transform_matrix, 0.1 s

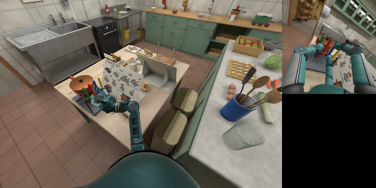R 474 334 1086, 52 85 -2, 85 -52 -1, 37, tips 0 -27 152, 23 13 152, -23 14 152. Base. Head 9 49. Camera 107 12 1558, 65 10 -75, 15 -99 0
matrix: 0.019 0.852 0.522 0.474 0.009 -0.523 0.852 0.334 1.000 -0.011 -0.018 1.086; gripper: 0.037; thumb: 0.000 -0.027 0.152; index: 0.023 0.013 0.152; middle: -0.023 0.014 0.152
base: 0.000 0.000 0.000
head: 0.150 0.850

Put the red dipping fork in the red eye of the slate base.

done
